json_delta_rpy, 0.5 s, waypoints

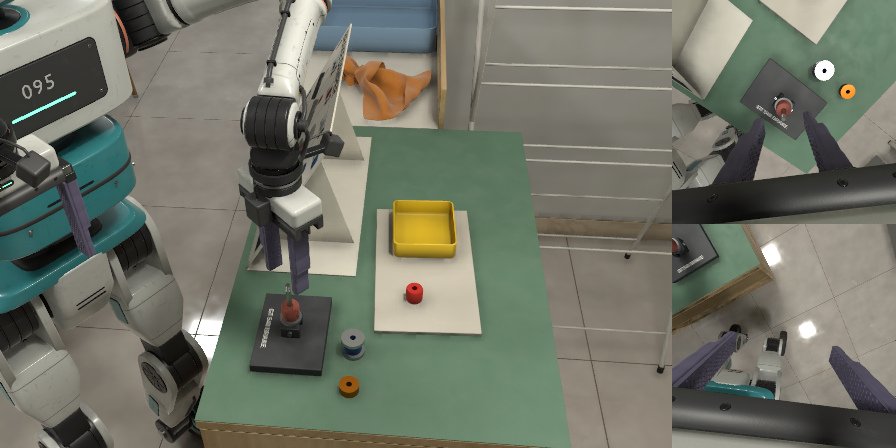R 337 -158 278, 0 0 -100, 0 -100 0, 128. L 469 129 147, 0 0 -100, 99 -16 0, 54. Base. Camera 1024 -371 892, -50 55 -66, 75 66 -2

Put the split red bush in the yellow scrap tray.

{"right": {"position": {"x": 0.0, "y": 0.1, "z": 0.2}}, "left": {"position": {"x": -0.4, "y": -0.3, "z": -77.8}, "rotation": {"roll": -0.1, "pitch": 0.3, "yaw": 0.0}}, "base": {"forward": -0.2, "left": 0.1, "turn_left": 0.0}}
